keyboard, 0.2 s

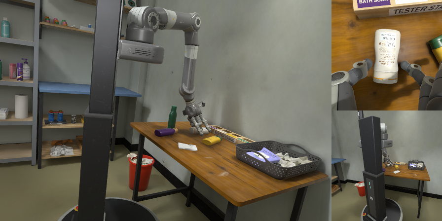R 259 372 1446, 39 91 15, 36 0 -93, 66, tips 0 -46 176, 30 123 159, 0 44 178, -30 124 157. Base. Camera 1162, 3 19 98, 99 -13 0

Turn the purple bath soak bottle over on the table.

> a10 r25 s3 index 0 1 -1
